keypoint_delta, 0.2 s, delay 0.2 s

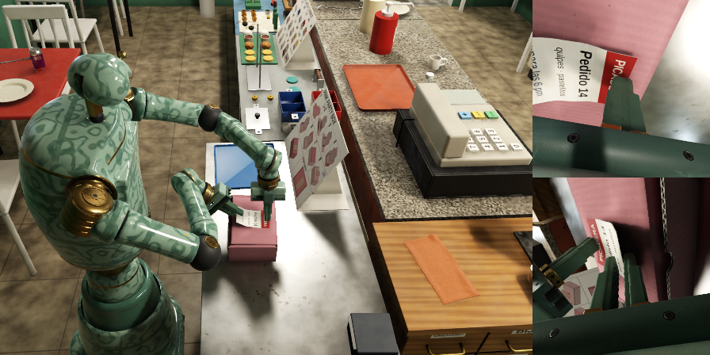R -57 1124 1112, 76 65 3, -65 76 -3, 8. L 40 1138 1116, 2 98 -21, 100 -1 3, 0. Base. Camera 2045, 2 66 76, 100 -3 0

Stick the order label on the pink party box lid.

R494470491484523498460532497 L500499499499501500499501500 B500500500
